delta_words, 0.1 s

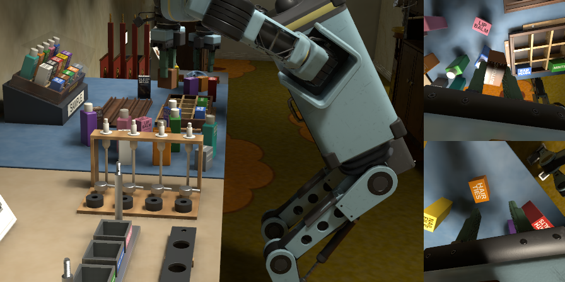R -12 430 2163, 0 100 0, 81 1 -58, 52. L -107 343 1640, 0 100 -1, 42 1 91, 29. Base. Camera 525, 1 31 95, 100 -4 0

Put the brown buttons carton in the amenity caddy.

R down 9 away 30 cw 1 L right 21 down 6 away 30 cw 18 close 6 B500500500
